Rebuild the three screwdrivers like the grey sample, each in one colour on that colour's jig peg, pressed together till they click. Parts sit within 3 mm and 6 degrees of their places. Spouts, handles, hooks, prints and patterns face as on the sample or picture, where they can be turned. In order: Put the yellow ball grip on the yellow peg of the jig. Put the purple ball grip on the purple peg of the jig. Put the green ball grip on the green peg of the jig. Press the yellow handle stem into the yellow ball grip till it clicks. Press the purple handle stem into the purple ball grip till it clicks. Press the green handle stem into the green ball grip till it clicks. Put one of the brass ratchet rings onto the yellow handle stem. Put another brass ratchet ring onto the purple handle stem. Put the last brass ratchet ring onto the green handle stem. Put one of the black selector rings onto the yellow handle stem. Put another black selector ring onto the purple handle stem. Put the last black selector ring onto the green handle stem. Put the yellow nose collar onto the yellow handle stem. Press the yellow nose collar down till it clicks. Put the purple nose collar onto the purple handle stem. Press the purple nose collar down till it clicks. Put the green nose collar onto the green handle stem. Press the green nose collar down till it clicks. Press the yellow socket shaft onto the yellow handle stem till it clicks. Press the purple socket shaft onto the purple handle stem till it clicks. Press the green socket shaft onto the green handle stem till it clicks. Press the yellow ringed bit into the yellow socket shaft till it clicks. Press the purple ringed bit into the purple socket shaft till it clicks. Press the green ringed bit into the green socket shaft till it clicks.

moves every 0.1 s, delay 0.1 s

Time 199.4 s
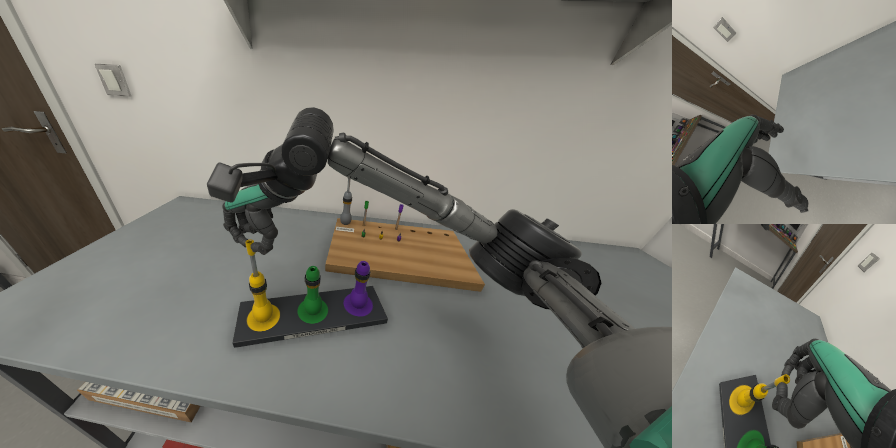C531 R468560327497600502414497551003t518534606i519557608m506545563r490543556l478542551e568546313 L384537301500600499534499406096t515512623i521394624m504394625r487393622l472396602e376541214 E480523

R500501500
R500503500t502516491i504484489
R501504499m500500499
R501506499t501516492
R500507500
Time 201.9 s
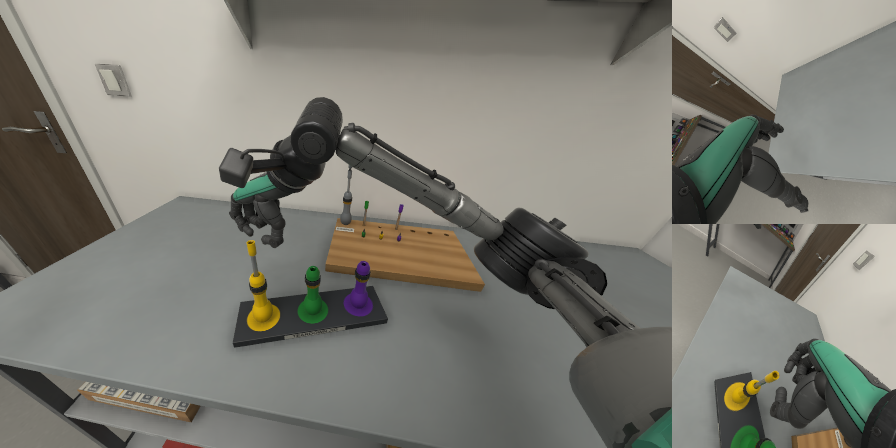C531 R473558331497600502416497554013t517527606i518566608m506543574r490540563l478539557e572545312 L384537301500600499534499406096t515512623i521394624m504394625r487393622l472396602e376541214 E480523

R532503531500508500500r500500502l501500502
R536504535500510500500r500500502e527499491
R538505537500511499500r500500502l500500502
R538505537500512499500l500500501
R538506537500514500500
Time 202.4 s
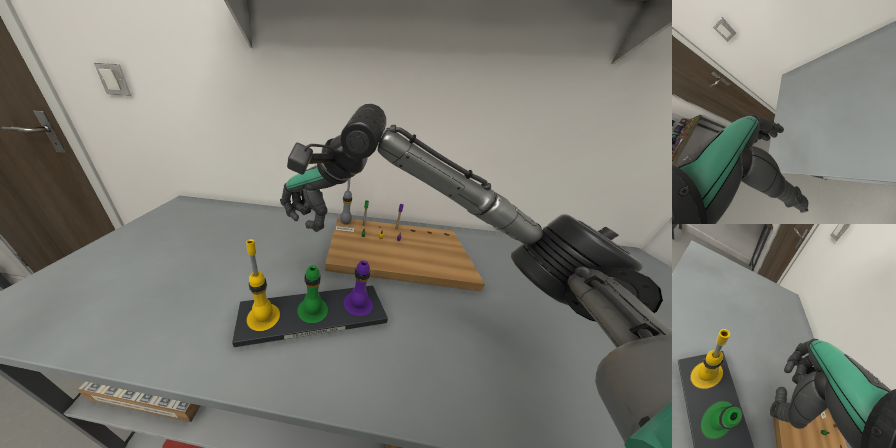C531 R489559347498600502425497566013t517527606i518566608m506543574r490540566l479539559e582545308 L384537301500600499534499406096t515512623i521394624m504394625r487393622l472396602e376541214 E480523

R538507537500515500500
R539507537499515499500
R539506538500515499500
R538507537500515499500
R538508537500515499500e507497496
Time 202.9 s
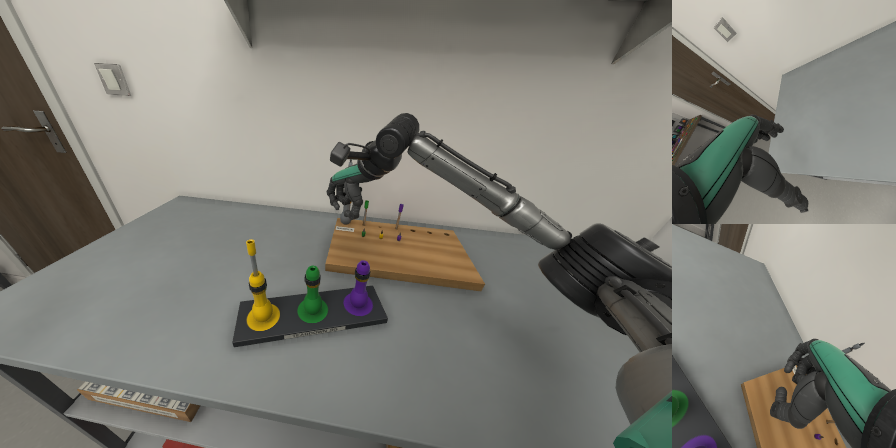C531 R510563367499600501446498584013t517527606i518566608m506543574r490540566l478539560e590546304 L384537301500600499534499406096t515512623i521394624m504394625r487393622l472396602e376541214 E480523

R538508537500515500500
R538507537500516500500
R538508537500515499500
R538509537500514499500
R538509537500514500500
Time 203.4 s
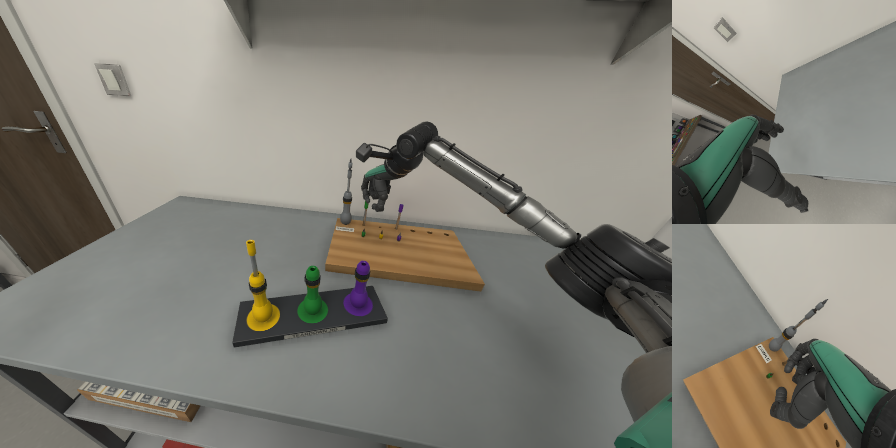C531 R531567387500600500471500596013t517527606i518566608m506543574r490540566l478539560e592546303 L384537301500600499534499406096t515512623i521394624m504394625r487393622l472396602e376541214 E480523

R537509536500513500500
R537509536500512499500
R537510536500511499500e486495508
R535510535501509500500
R530510530501507500500
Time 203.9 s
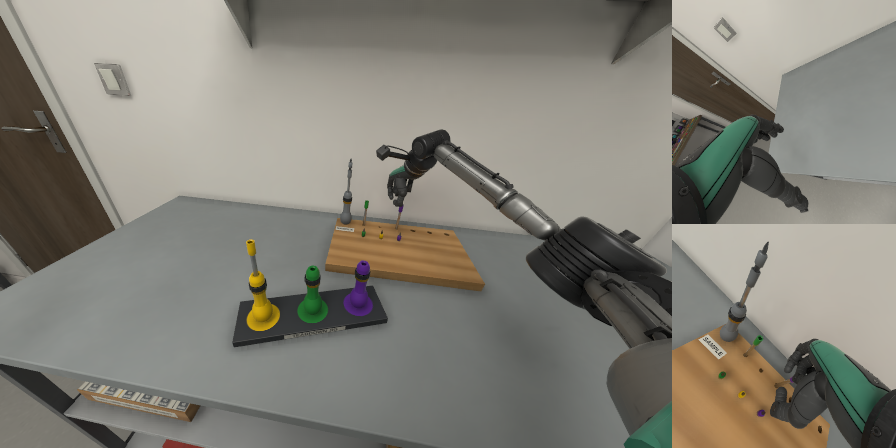C531 R553573408499600499494501600013t517527606i518566608m506543574r490540566l478539560e585544307 L384537301500600499534499406096t515512623i521394624m504394625r487393622l472396602e376541214 E480523

R524511524501505499500
R514510515
R507507508
R502504503
hold
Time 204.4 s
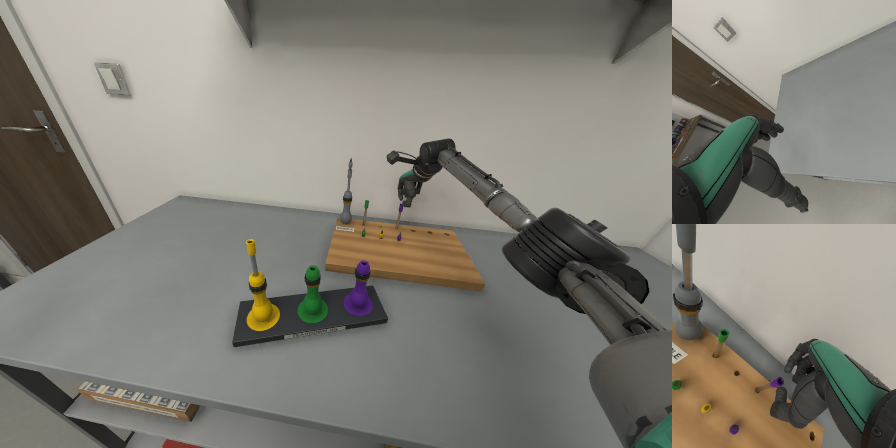C531 R561578415500600499499501600013t517527606i518566608m506543574r490540566l478539560e579544310 L384537301500600499534499406096t515512623i521394624m504394625r487393622l472396602e376541214 E480523

hold
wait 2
R499502500
R499505500
R499508500
R500508500
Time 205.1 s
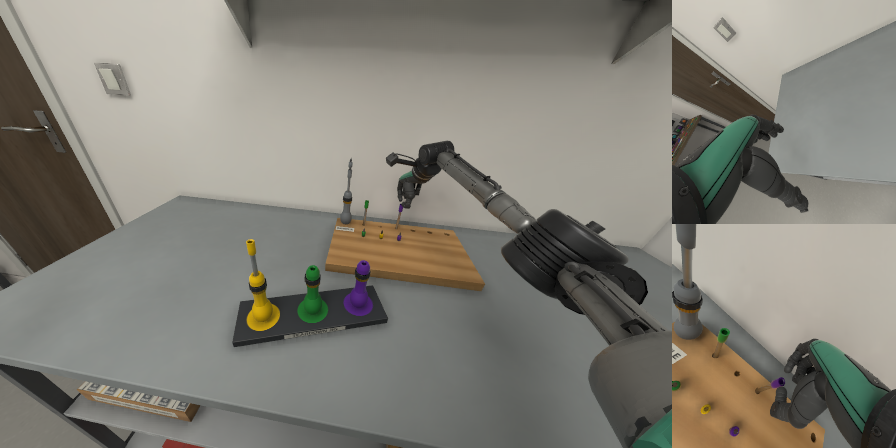C531 R560579415500600500499500600013t517527606i518566608m506543574r490540566l478539560e579544310 L384537301500600499534499406096t515512623i521394624m504394625r487393622l472396602e376541214 E480523

R500507500
R500505500
hold
hold
R500500500
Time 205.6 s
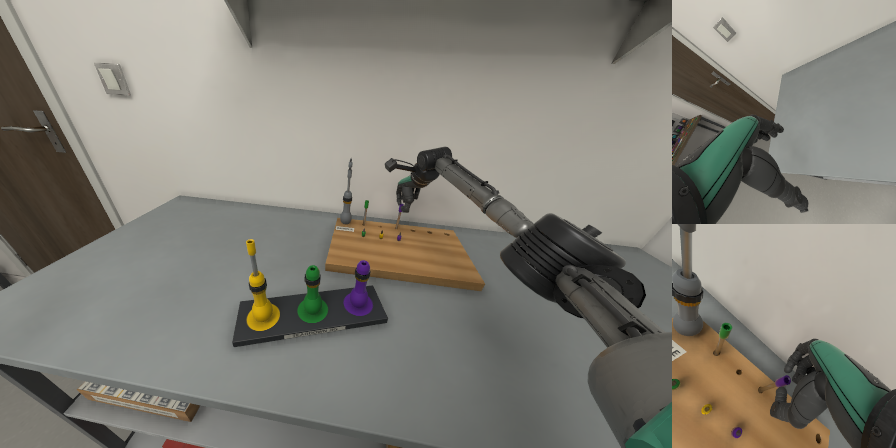C531 R560582415500600500499500600013t517527606i518566608m506543574r490540566l478539560e579546309 L384537301500600499534499406096t515512623i521394624m504394625r487393622l472396602e376541214 E480523

hold
Rt500503500i500497500
R500500499t500505500i500495500
hold
R501500499i500495500
Rt500502500i501495500
Ri501495500
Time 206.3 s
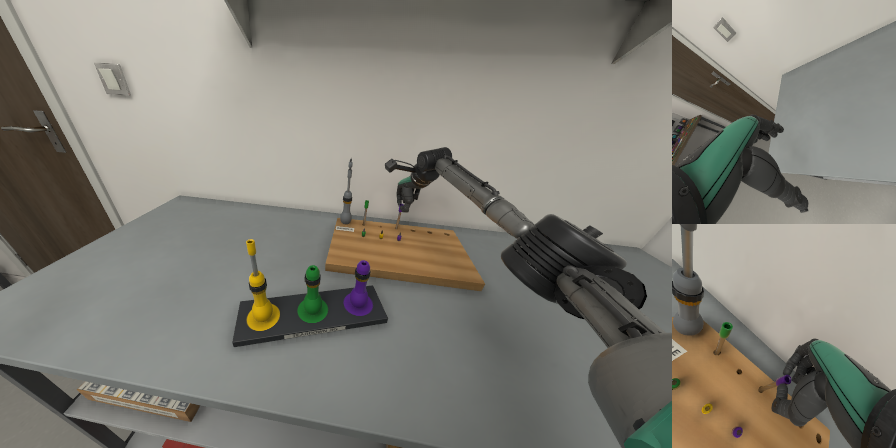C531 R560582415500600500499500600005t517532606i518560608m506543574r490540566l478539560e579546309 L384537301500600499534499406096t515512623i521394624m504394625r487393622l472396602e376541214 E480523

Rt500503500i501495500
Rt500501499i500498499
Rt500503497i500497497m500500497r500500497l501501498
R500496500t501506497i501495496
R500491500m500500497r500500497l501500497
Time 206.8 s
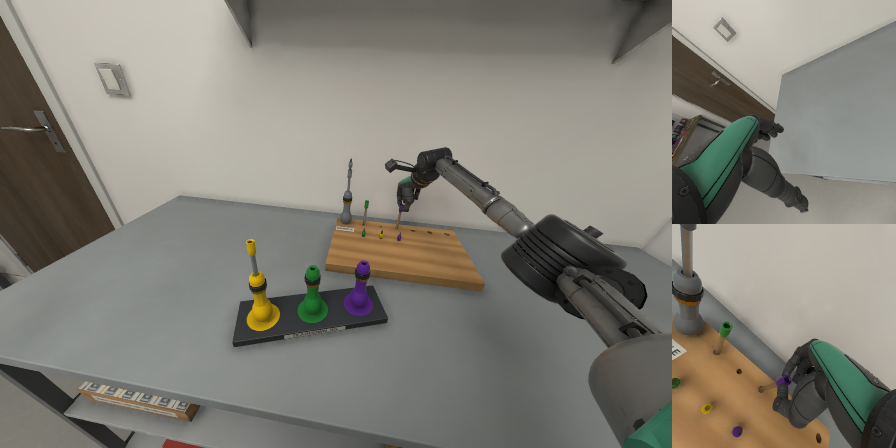C531 R560582415500600500499500600002t517533606i518558608m507543572r490540564l479539558e579546309 L384537301500600499534499406096t515512623i521394624m504394625r487393622l472396602e376541214 E480523

R500485500t501506498i501492497m500500497r500500497l501500497
R499483498m500500497
R496485492m500500497r500500497l500500498
R492487485500499500500t501507497m500500497r500501497l500500498
R488488476500497500500
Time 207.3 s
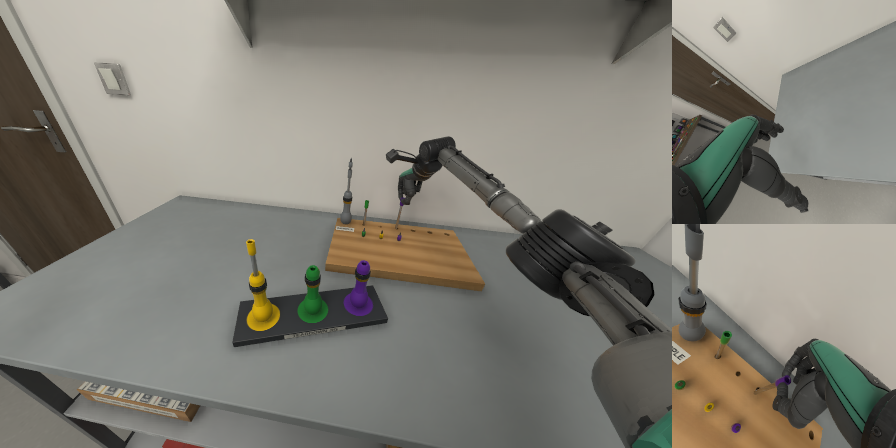C531 R559575413500600500499500600002t518534606i518557608m507543568r490540560l479540555e580544309 L384537301500600499534499406096t515512623i521394624m504394625r487393622l472396602e376541214 E480523

R485486468500496501500i502492495m500500497r500501497l500501498
R481484461500496501500m500500497l500501498e529497485
R478481456500495500500m500501498r500501498e527495484
R476480453500494500500m500501498l500501499
R476481452500493501500
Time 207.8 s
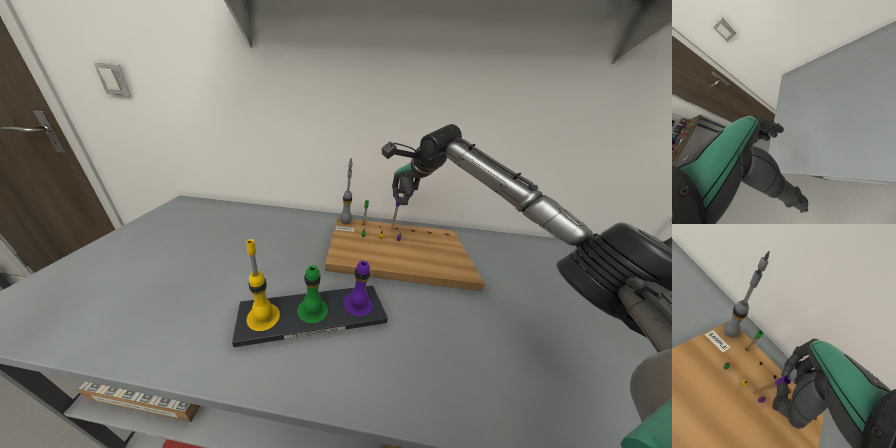C531 R549567394500600502491498600002t518534606i519557608m507544564r490542557l478541552e594544302 L384537301500600499534499406096t515512623i521394624m504394625r487393622l472396602e376541214 E480523

R476481452499492501500m500501499r500501499l500501499
R476481453499492500500
R475480453500492500500
R476481453500493501500
R476481452500493501500
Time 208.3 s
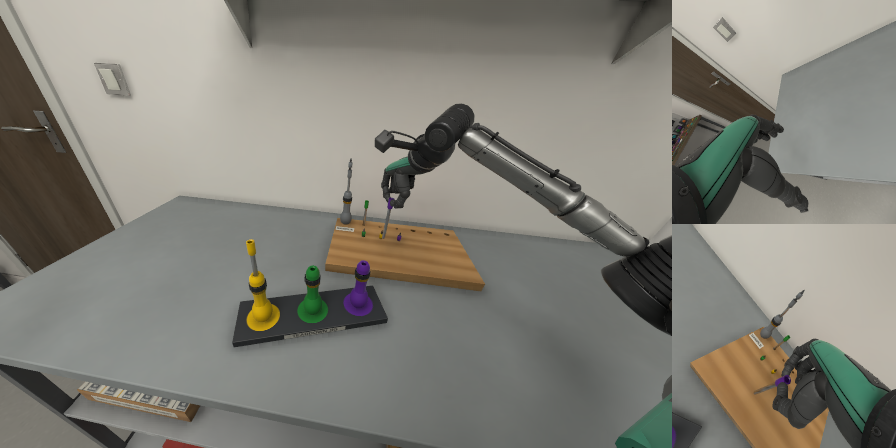C531 R536557369500600503478497597003t518534606i519557608m507545562r490543556l478542551e603542295 L384537301500600499534499406096t515512623i521394624m504394625r487393622l472396602e376541214 E480523

R476482452500493501500
R476482453500494501500
R476484454499495500500e497492503
R478487459499496500500
R482491466499497500500
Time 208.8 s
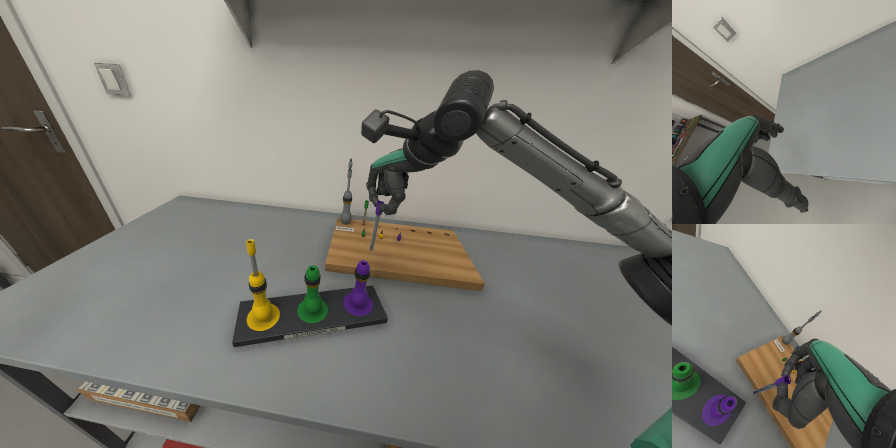C531 R524549345499600504468496595003t518534606i519557608m507545562r490543556l478542551e605540293 L384537301500600499534499406096t515512623i521394624m504394625r487393622l472396602e376541214 E480523

R488496476
R493499486
R497500494t501506498i501493496
R499500498t500503499i500495497
Rt500502499i500496498m500500501r499500501l501500501
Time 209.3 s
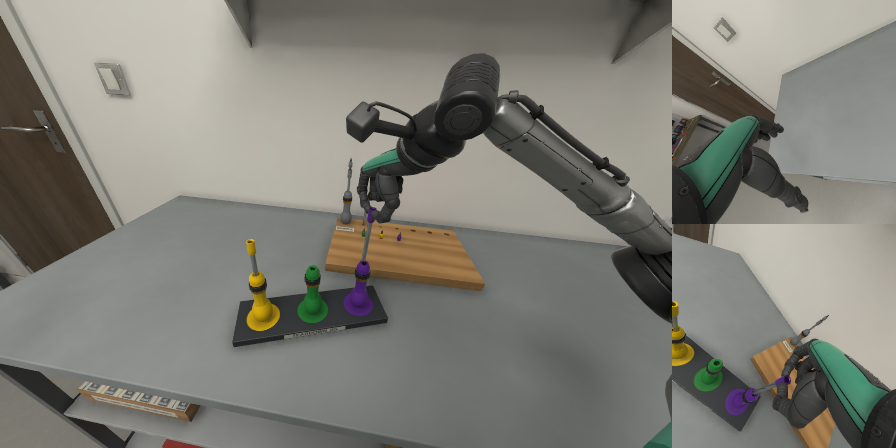C531 R519547336499600503466496594003t518534606i519557608m507545562r490543556l478542551e603538295 L384537301500600499534499406096t515512623i521394624m504394625r487393622l472396602e376541214 E480523

Rm500500502
hold
Ri501496497r500500501
Rt500503498
Ri501495497
R500500500
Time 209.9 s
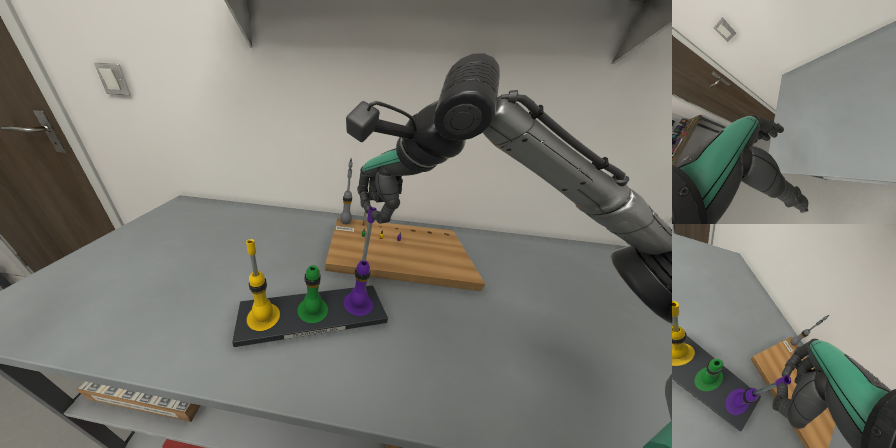C531 R519548336499600503466497594003t518534606i519558608m507545564r490543557l478542552e603538295 L384537301500600499534499406096t515512623i521394624m504394625r487393622l472396602e376541214 E480523

R500501500r500500499
R500503501501500499500m500500499
R500504501t500504499l500500499
R500504500i501494497
R500505500t500504498m500500499r500501499
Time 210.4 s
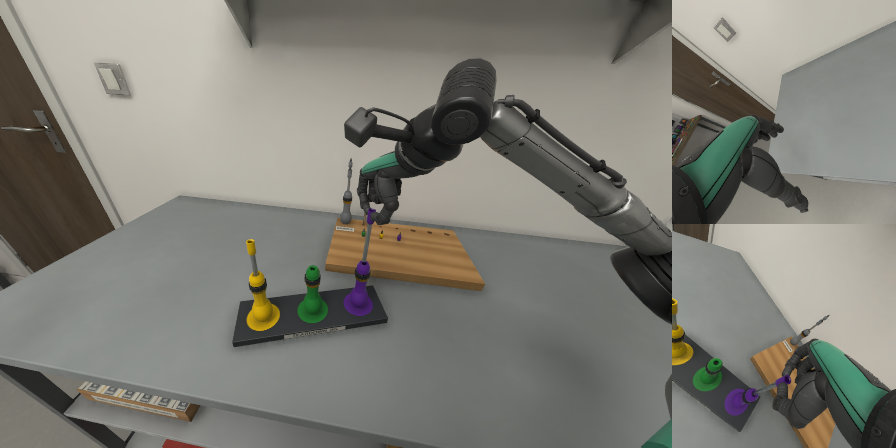C531 R519549336500600504466496594003t518534606i519558608m507545564r490542557l478542551e603539295 L384537301500600499534499406096t515512623i521394624m504394625r487393622l472396602e376541214 E480523

R500505500
R500505499
R500505499
R500505500t501505498
R500505500
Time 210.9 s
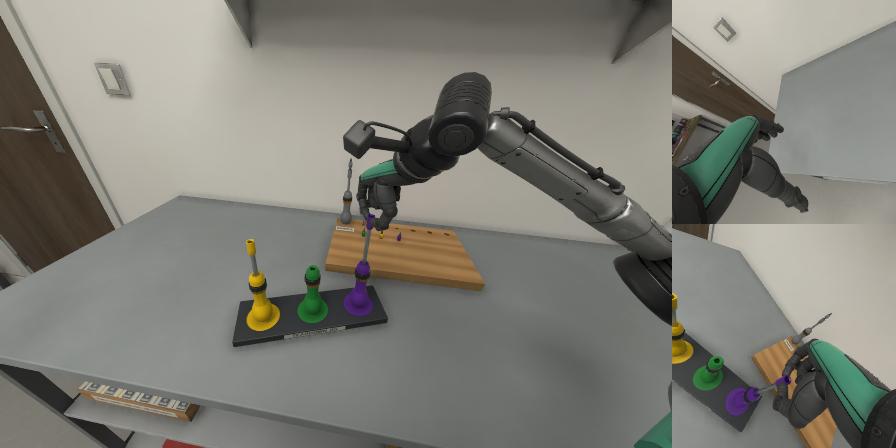C531 R519552336500600504466496594003t518534606i518557608m507545563r490543556l478542551e604540294 L384537301500600499534499406096t515512623i521394624m504394625r487393622l472396602e376541214 E480523

R500505500
R500505500
R501505500
R501505500i501493496
R500504499
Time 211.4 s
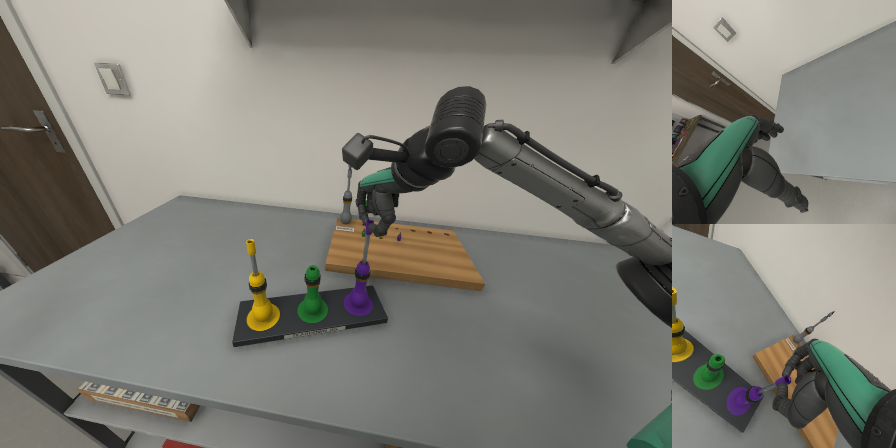C531 R519555336500600504466496594003t518534606i518557608m507545563r490543556l478542551e605540293 L384537301500600499534499406096t515512623i521394624m504394625r487393622l472396602e376541214 E480523

R500504499
R500505500
R500505500
R500505500
R500505500
